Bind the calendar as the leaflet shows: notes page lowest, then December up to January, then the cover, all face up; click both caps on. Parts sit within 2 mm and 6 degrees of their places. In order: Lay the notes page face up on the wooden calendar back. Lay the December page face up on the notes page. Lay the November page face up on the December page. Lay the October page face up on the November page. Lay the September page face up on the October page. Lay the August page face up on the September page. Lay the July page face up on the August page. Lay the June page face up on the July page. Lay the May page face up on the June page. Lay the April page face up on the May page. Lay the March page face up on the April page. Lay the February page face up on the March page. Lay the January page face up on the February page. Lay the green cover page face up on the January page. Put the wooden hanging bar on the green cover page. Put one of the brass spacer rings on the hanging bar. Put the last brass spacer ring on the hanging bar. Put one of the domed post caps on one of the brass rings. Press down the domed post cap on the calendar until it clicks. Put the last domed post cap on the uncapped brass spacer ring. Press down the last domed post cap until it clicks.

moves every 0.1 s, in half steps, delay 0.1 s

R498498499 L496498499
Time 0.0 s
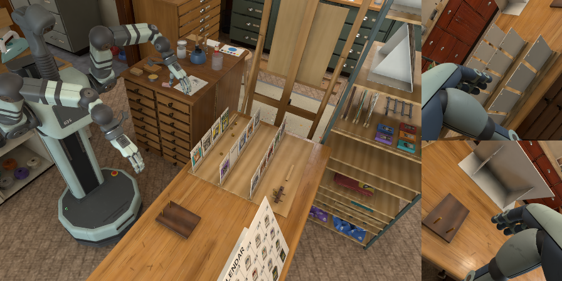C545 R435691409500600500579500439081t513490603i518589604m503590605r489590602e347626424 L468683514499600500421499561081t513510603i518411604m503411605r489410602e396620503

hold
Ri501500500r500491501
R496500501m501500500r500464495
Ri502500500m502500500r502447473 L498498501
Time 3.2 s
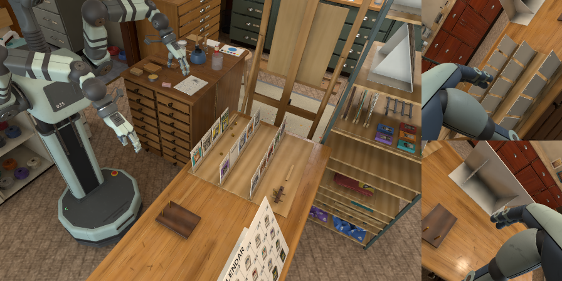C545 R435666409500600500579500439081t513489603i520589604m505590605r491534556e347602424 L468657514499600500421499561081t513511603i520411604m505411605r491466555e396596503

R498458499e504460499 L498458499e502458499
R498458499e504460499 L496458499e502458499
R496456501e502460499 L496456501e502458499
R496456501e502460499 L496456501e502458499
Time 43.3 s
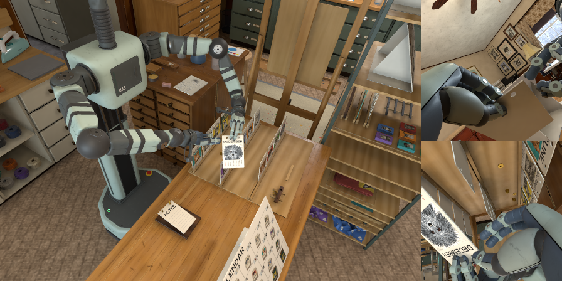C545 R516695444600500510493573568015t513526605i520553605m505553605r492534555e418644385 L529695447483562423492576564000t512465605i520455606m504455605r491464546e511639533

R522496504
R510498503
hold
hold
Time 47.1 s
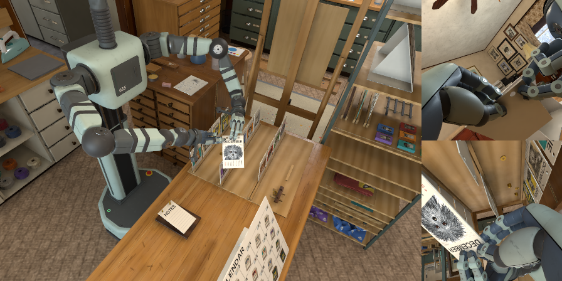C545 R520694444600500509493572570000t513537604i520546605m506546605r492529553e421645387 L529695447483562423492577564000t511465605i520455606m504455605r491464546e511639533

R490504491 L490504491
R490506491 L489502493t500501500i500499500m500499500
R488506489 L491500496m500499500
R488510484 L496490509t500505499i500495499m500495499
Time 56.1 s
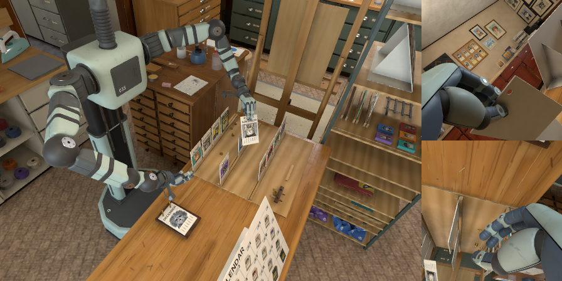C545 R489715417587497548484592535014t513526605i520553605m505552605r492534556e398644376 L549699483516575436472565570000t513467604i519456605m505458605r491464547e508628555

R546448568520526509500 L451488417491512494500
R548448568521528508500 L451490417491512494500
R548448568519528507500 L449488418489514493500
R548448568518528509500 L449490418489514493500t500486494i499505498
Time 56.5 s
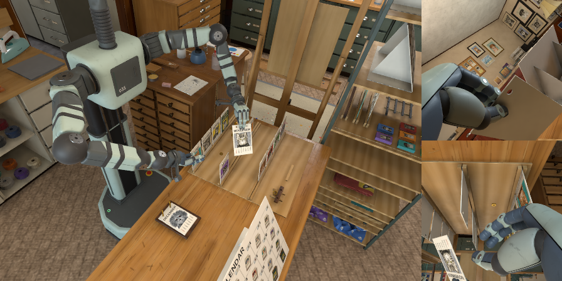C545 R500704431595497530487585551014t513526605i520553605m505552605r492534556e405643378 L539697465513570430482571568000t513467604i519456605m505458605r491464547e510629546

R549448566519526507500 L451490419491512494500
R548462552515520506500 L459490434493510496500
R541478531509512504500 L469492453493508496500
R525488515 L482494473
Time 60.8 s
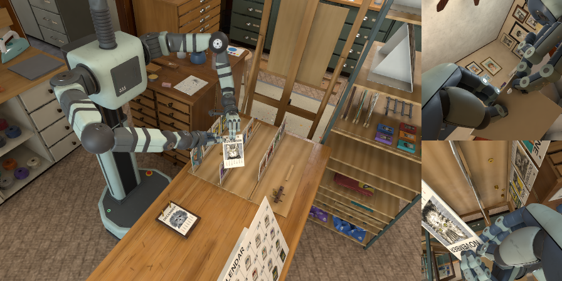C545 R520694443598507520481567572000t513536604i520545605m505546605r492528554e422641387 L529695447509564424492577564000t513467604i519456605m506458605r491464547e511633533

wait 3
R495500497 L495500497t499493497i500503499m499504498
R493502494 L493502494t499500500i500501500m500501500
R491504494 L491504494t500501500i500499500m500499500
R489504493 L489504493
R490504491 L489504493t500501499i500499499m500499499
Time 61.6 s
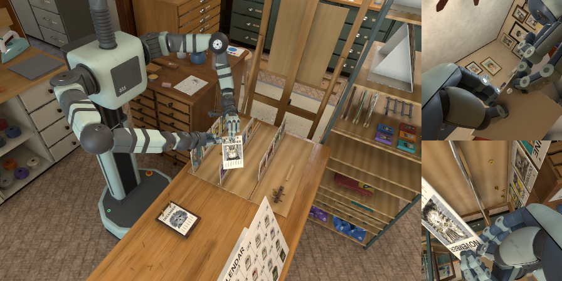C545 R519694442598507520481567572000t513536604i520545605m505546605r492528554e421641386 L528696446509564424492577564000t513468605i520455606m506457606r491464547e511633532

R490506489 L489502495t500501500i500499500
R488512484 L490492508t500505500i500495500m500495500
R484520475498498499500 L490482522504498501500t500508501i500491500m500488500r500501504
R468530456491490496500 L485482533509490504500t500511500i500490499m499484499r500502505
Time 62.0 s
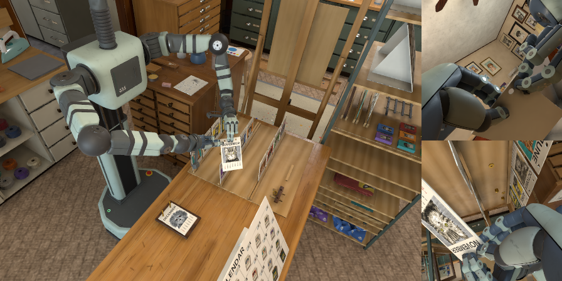C545 R517696440598506520481567572000t513536604i520545605m505545605r492528554e419642385 L527696446509564424492577564004t513470604i520452605m506455605r491464547e511633532

R450538439484480490500 L480488536512482509500t500511500i500489500m499487500r500502506
R440542430481476487500 L477496533516478510500r500501504
R437544426479474484500 L476498529516476510500r500500503
R439542426477474484500 L478500529518476511500i500498500
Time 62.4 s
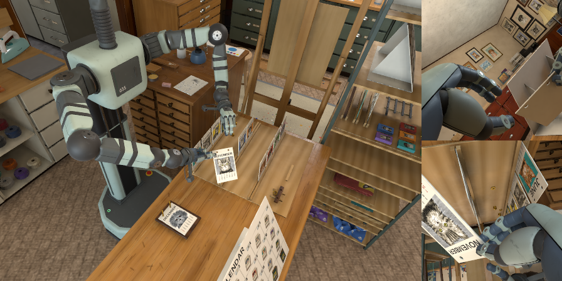C545 R508704429595503531477575562000t513536604i520545605m505545605r492528554e411643381 L523694453513571431480570568030t513482604i520440605m505439605r491467554e509624537

R440542429477474486500 L478502529517478513500
R442542429477474486500 L478502529518478511500
R442542429479474486500 L478502529516476510500
R440542429479474486500 L478502529516476510500
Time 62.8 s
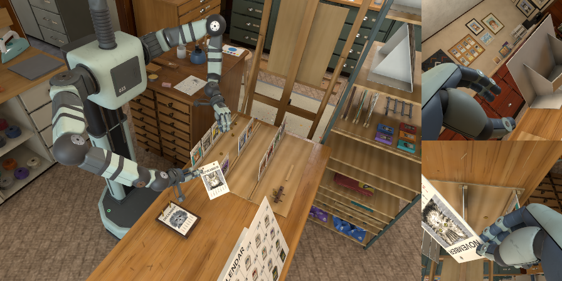C545 R496713413588500548476586544000t513536604i520546605m505545605r492528554e404644378 L519695459518580443463559572033t513484604i520438605m505438605r491466555e507616539

R440542429477474486500 L478502529517478513500
R440542429477474486500 L478504529517478513500
R442540431479474484500 L478510529518476511500
R442540431479474486500 L477520533518476511500
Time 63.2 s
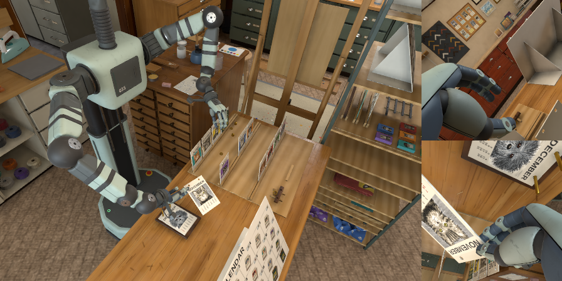C545 R483722398577500564479594525000t513536604i520546605m505545605r492528554e401646377 L515696466519588456446547570033t513484604i520438605m505438605r491466555e503607538

R442540431477474486500 L476528535518478511500
R443540431477474486500 L474534537516478510500
R443540431479476486500 L474536537516476510500
R446544436481476487500 L474538537517476513500
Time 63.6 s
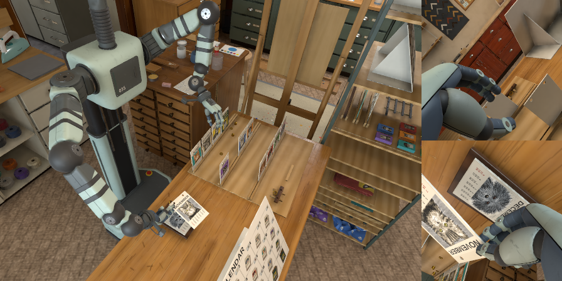C545 R471731383563505577486599506000t513536604i520546605m505545605r492528554e400652377 L510701473518594471432533565033t513484604i520438605m505438605r491466555e499601529

R453546444483480487500 L476536535517476513500
R468542465488488491500 L476536537518476511500
R487532488495496497500 L478536538516478510500
R497516503 L481544532514480510500e448538398
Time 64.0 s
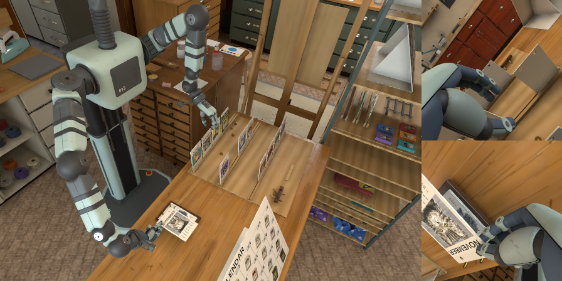C545 R461741372552509585495600492000t513536604i520546605m505545605r492528554e400665381 L505709481513598486419519555033t513484604i520438605m505438605r491466555e487597504

R500504506 L487550528513482507500e481552431
L494546517507490504500e512552470
L497536510e528542495
L499520504e520524501
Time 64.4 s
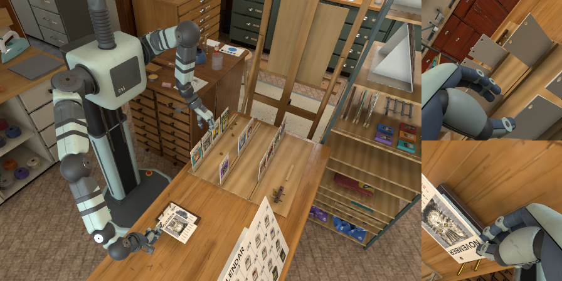C545 R461744371552510585495600492000t513536604i520546605m505545605r492528554e400669382 L501719486509599495412510547033t513484604i520438605m505438605r491466555e482606489

hold
hold
hold
R499496504
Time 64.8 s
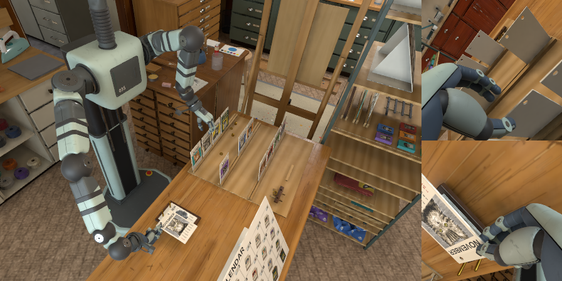C545 R461744371552510585495600492000t513536604i520546605m505545605r492528554e400669382 L501721486509599495412510547033t513484604i520438605m505438605r491466555e485610489

R500496506 L499502504t500498500i500501500m500501500
R502492517499500498500 L500512506t500495500i500505500m500504500
R501490529497500497500 L502522507499500502500t500495500
R500486539495500495500 L503528505t500495500i500505500m500504500
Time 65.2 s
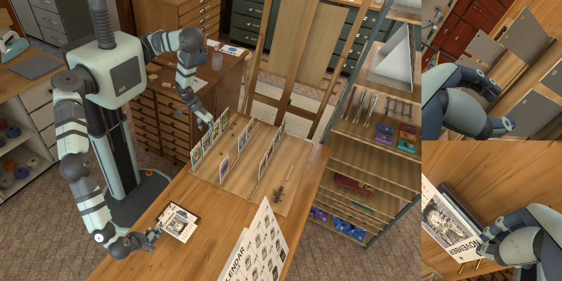C545 R461744372552510585495600491000t513536604i520546605m505545605r492528554e400667381 L502722486509599496412510547030t513482604i520439605m505439605r491466555e485611489

R499486545495502495500 L503530503t500496500i500505500m500504500
R496490548 L501528502t500496500i500505500m500504500
R493496544 L499520502t500496500i500505500m500504500
R493498535 Lt500496500i500505500m500504500
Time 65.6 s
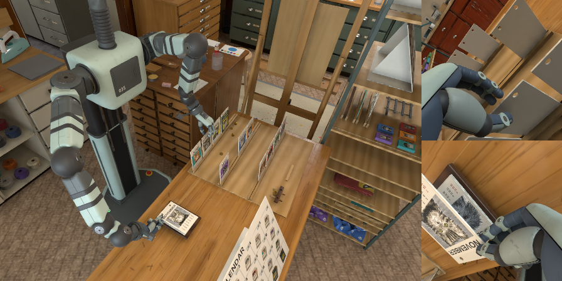C545 R461742381553510584498599489000t513536604i520546605m505545605r492528554e398657378 L502729487508600495412509547018t513476604i520446605m505445605r491466555e489617489

R496500524 Lt500496500i500505500m500504500
R498502514 Lt500496500i500505500m500504500
R498504508 Lt500496500i500505500m500505500
R499502504 Lt500496500i500505500m500505500
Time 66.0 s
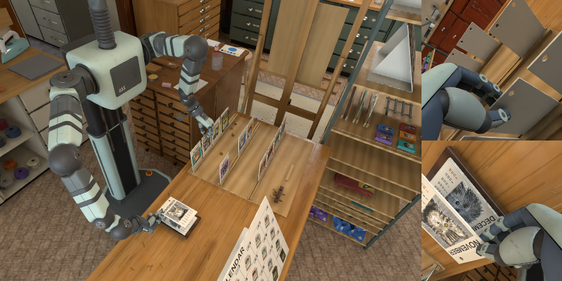C545 R460742386553510584498599489000t513536604i520546605m505545605r492528554e398654377 L502730487508600495412510547008t513472605i520452605m505449605r491466555e489618489

R499502502 Lt500495500i500505500m500505500
R499504502 Lt499495500m500505500
R499506504 Lt500498499m500501500
R499506504 Lt501492497i498505498m500502498r500500499
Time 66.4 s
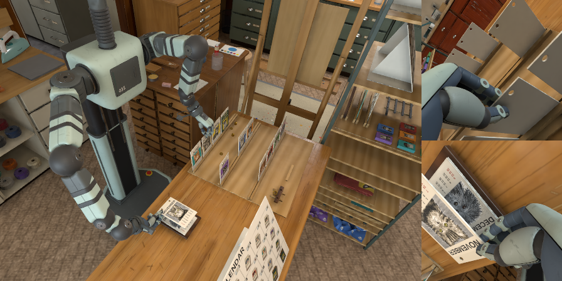C545 R460743386553510584498599489000t513536604i520546605m505545605r492528554e399655377 L502730487508600495412510547000t513468605i521456606m505455605r491466555e489618489

R499508504 Lt501486494i498507497m499504497r500500497
R499512502 Lt502484493i498508496m499505496
R499514502 Li498509496m499506497
R499512504 Lt501486494r500500498
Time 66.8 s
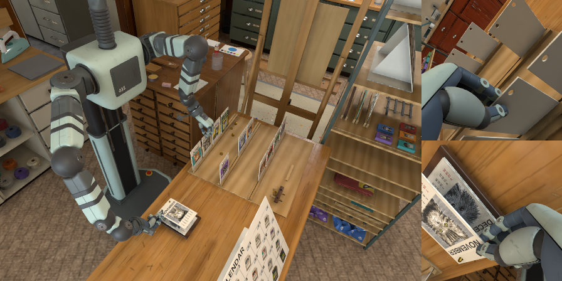C545 R460746386553510584498599489000t513536604i520546605m505545605r492528554e399658378 L502730487508600495412510547000t513466604i521457606m505456604r491466553e489618489

R499508504 Lr500500498
Lr500500498
hold
Li496509496r500499498
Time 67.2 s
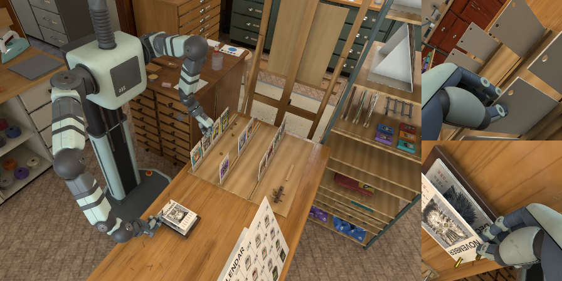C545 R460748386553510584498599489000t513536604i520546605m505545605r492528554e399660379 L502730487508600495412510547000t513466604i521457605m504456604r491466550e489618489

hold
R499498502
Lm501505498r500499498
Rt501510496i499495498m500495498 L498494501
Rt501500500i500499500m500499500 L497484503
Rt500499500i500501500m500501500 L497472503
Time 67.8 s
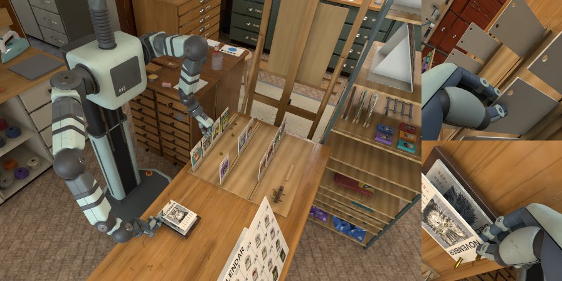C545 R460748386553510584498599489000t513536604i520546605m505545605r492528554e399660379 L502730487508600495412510547000t512466604i519457605m506456604r491465547e489618489

R499496504 L498460501498502499500
Rt499500500i500501500m500502500 L501450498495508497500
R499494504t500499500 L508444494491514494500
R499494502t500495499i500505499m500505499 L513442489487516493500
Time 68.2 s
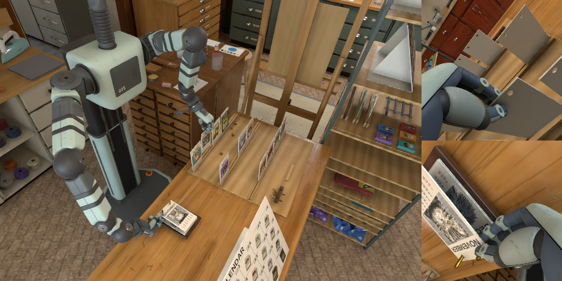C545 R460748386553510584498599489001t513534605i520548606m505547606r492528554e399660379 L502722486509599494414511549000t512466604i519457605m506456605r491464547e488609493

R501492498t500492500i500507499m500506500r500503501 L513446489486518492500
R500492492i499507499r500504501 L514446487486520490500
R498492485i500503500r500504501 L516446486484520490500
R495488478 L517444484484520490500
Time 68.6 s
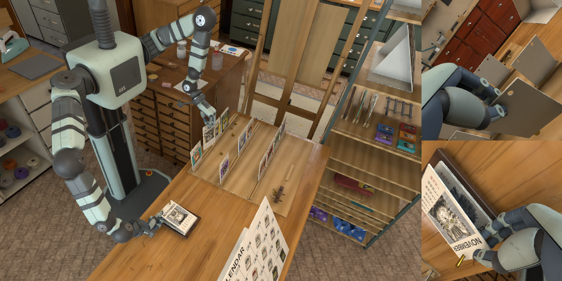C545 R460747385553510584498599489014t513527605i520554605m505552605r492531555e399660379 L505710483514598483421521558000t512466604i519457605m506456605r491464547e497601519

R495482470i500498501m501500500 L516446486484520490500
R508472486504506501500i500497501 L514446485487522488500e500510593
R528460526513516505500i500498500r500501500 L514448485487520488500t503486495r500499500
R546450562518524509500 L514448485486520490500
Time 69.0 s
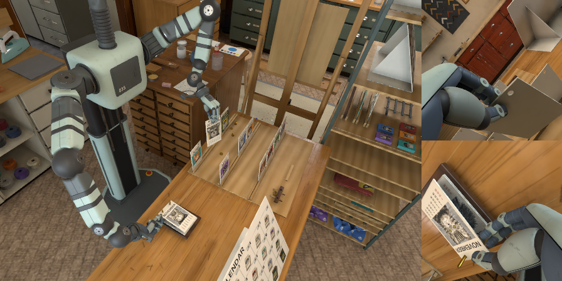C545 R460743380554510583498599490015t513526605i520554606m505553606r492533555e398659378 L509698479518594470432534566000t512466604i519457605m506456605r491464547e500603544

R553444576522528510500e508450494 L516450488486520490500
R552442578522530510500 L517462482486520490500
R554442576522530510500 L519480474484520492500
R554444576524528510500 L521496468484520492500
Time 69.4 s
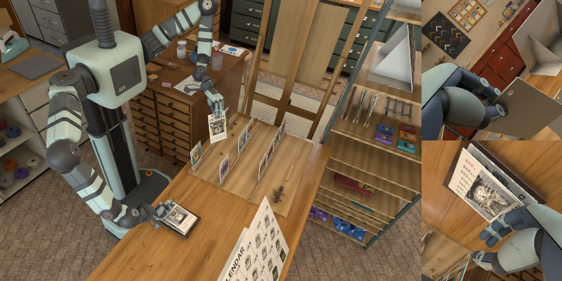C545 R471732394569502572491599507015t513526605i520553605m506553606r492534555e399648376 L513688475519589458445545571000t513466604i519457605m506456605r491463547e498603554

R554444576524528510500 L521506466486518490500
R553444574522528510500 L520510464486518490500
R553442576522528510500 L520512464486520490500
R554442576522528510500 L520512464486520490500
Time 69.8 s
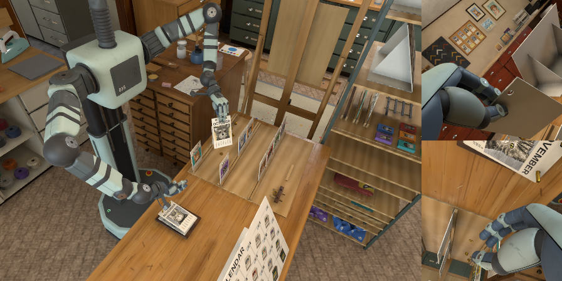C545 R484720409583497556486596526015t513526605i520553605m506553606r492534555e399643376 L518689467518582446459556572000t513466604i519457605m506456605r491463547e503612554

R554442578522528510500 L520512464484520490500
R556440579524530512500 L520514462484518490500
R554442576524530512500 L522514462486518490500
R554442576522528510500 L522512462486520492500i499509497m498506497
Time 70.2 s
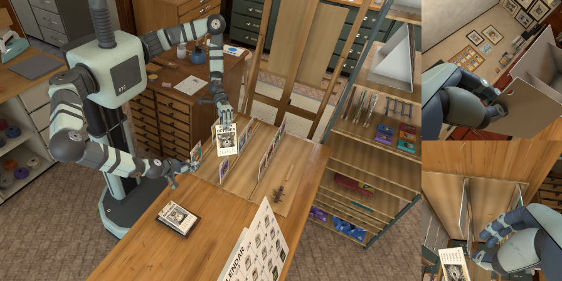C545 R496708425593496536486588545015t513526605i520553605m506553606r492534555e405640378 L523692458516575436474566570000t513466604i519457605m506456605r491463547e508621548

R554442576522528510500 L520512462486520492500
R553450566521524508500 L517510465486516490500
R550466546513516505500 L513508472489514493500
R539480525507510504500 L506504483493510496500
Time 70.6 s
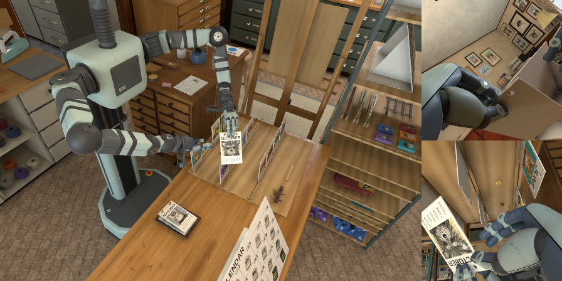C545 R508696440599499517491579561015t513526605i520553605m506553606r492534555e415637383 L528694450511567426487574566000t513467604i521458606m504456605r491463547e511631541

R516490508 L502500492
R499496502
hold
hold
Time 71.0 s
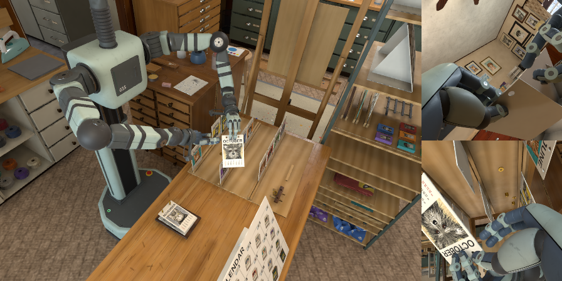C545 R514694443599500512492577564015t513526605i520553605m506553606r492534555e420636386 L529695448508564424491577564000t513467604i521458606m504456605r491463547e511635538

hold
R503502505507504496500
R508506508514508493500
R512506509517510492500
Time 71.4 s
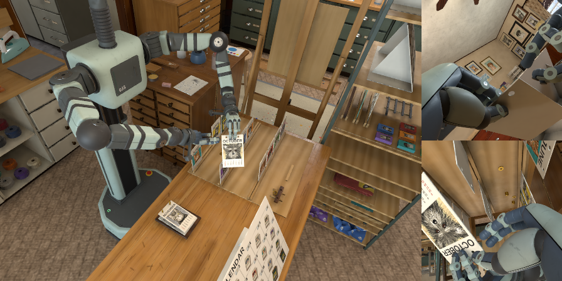C545 R514694444599499511493575565015t513526605i520553605m506553606r492534555e420638386 L529695448509564424491577564000t513467604i521458606m504456605r491463547e511635538

R516504508516508494500
R519502507511504497500 L496498501
R517498505
R510496503
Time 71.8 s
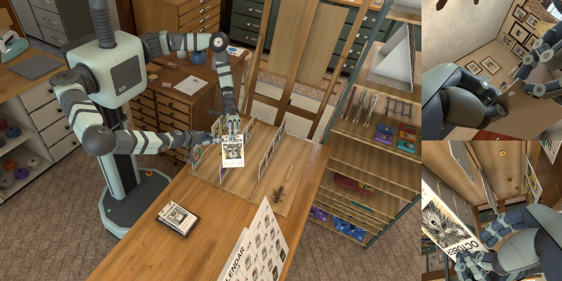C545 R518695445600494505500568573015t513526605i520553605m506553606r492534555e422644387 L529695448509564424491576564000t513467604i521458606m504456605r491463547e511635538

hold
hold
hold
Lt503485494i496509496
Rt500503500i500498500m500497500
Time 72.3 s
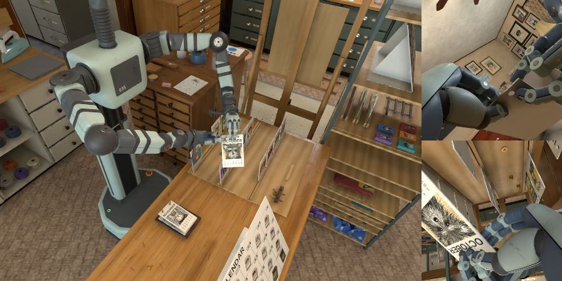C545 R519695445600494505500568574015t513526605i520553605m506553606r492534555e423644388 L529695448509564424491576564000t513467604i521458606m504456605r491463547e511634538

Rt500507500i500495500m500494500
hold
Rt500506500i500495500m500494500
Rt500506499i500495500m500494499
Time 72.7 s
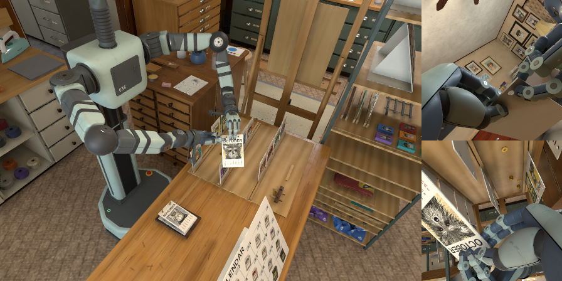C545 R519695445600494505500568574004t513531605i520549605m506548606r492534555e423644388 L529695448509564424491576564000t513467604i521458606m504456605r491463547e511634538

Ri500495500m500499499
Rt500502499i500497500m499498499 L498498499501500498500
Rt500509497i499496498m499495498r500500499
Rt501516493i498493496m499491496r500500497
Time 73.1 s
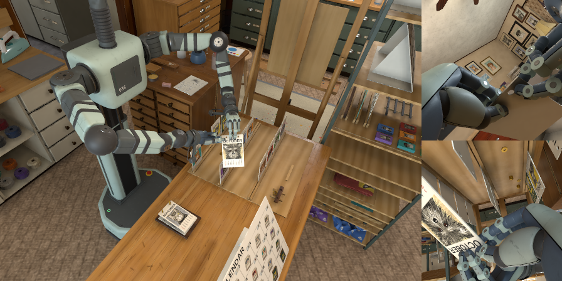C545 R519695445600494505500568574000t513534605i520546606m505546606r492534555e423644388 L529695447509564424492576564000t513466604i521457606m504456605r491463547e511634538

Rt502521491i498491496m499489495 L496498501
Ri498491496m499490495
Rr500497499
hold
